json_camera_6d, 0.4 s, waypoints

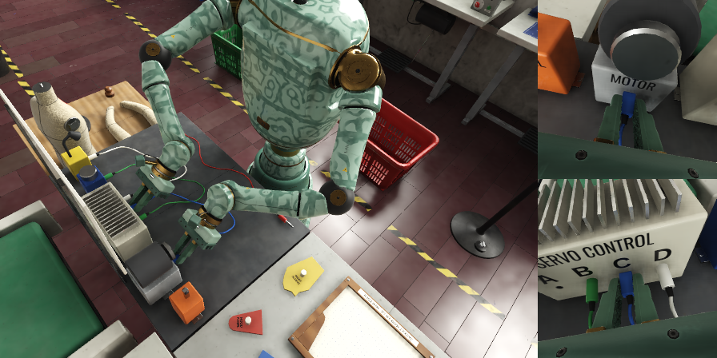R -394 78 999, -64 77 9, -69 -62 38, 15. L -245 209 913, -62 78 10, -69 -60 40, 15. Base. Camera 922, 9 -61 -79
{"right": {"position": [-0.394, 0.078, 0.999], "rotation": [-0.350, -0.183, -0.919, -0.686, -0.617, 0.385], "gripper": 0.015}, "left": {"position": [-0.245, 0.209, 0.913], "rotation": [-0.372, -0.177, -0.911, -0.693, -0.600, 0.399], "gripper": 0.015}, "base": [0.000, 0.000, 0.000]}

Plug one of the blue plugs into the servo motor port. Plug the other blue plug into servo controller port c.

{"right": {"position": [-0.394, 0.078, 0.999], "rotation": [-0.351, -0.182, -0.918, -0.686, -0.618, 0.385], "gripper": 0.000}, "left": {"position": [-0.245, 0.210, 0.913], "rotation": [-0.370, -0.180, -0.912, -0.694, -0.599, 0.400], "gripper": 0.000}, "base": [0.000, 0.000, 0.000]}
